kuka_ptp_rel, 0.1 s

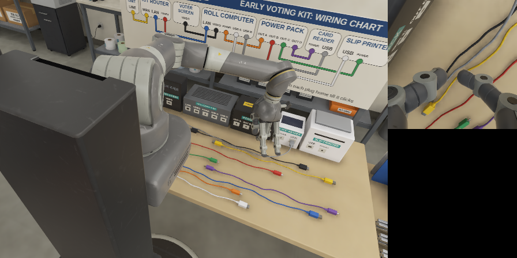R joints -22 103 -81 94 -44 -104 -78, 568 -238 90, -1 6 -100, -80 -60 -3, 12, tips 0 -19 175, 30 118 163, 0 17 178, -30 119 162. Torso joints 932. Base. Camera -259 -246 775, 71 25 -66, 38 -92 6

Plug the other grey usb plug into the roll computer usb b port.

PTP_REL {A1 -1.82, A2 -2.00, A3 2.17, A4 1.59, A5 -1.47, A6 0.76, A7 6.57}
GRIP(13.5)
